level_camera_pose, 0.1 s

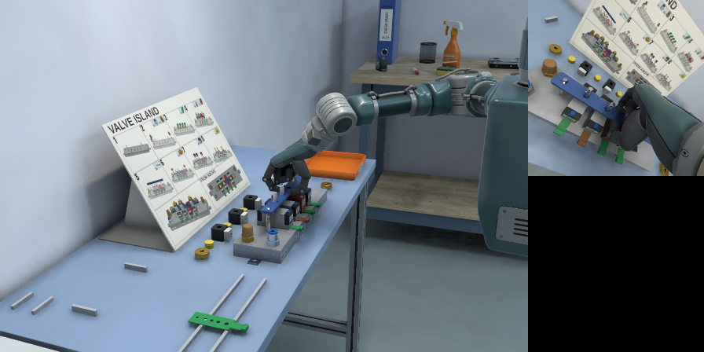R 45 483 1202, -1 100 0, -93 -1 36, 10, tips 17 30 106, 18 65 107, 7 45 63, -10 42 56, -22 41 51. Base. Camera 556, 0 34 94, 100 1 0
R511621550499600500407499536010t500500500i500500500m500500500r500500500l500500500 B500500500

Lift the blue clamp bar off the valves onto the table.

R511618550499600500407499536000t501511495i502489495r499500499
